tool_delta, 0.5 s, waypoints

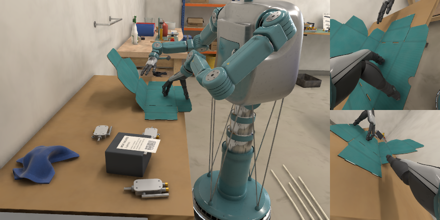R -82 470 1566, -11 95 -29, -32 -31 -90, 30, tips 55 104 74, 27 144 96, 5 153 102. L 68 462 1257, 3 100 -2, 88 -4 -48, 96, tips 15 12 123, 21 -105 124, 4 -107 125. Base. Camera 1331, 1 40 92, 100 -2 0

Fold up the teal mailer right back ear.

R471524543500500499499i500499501m499500500 L501501504498500501499t500500500i500500500m501502501
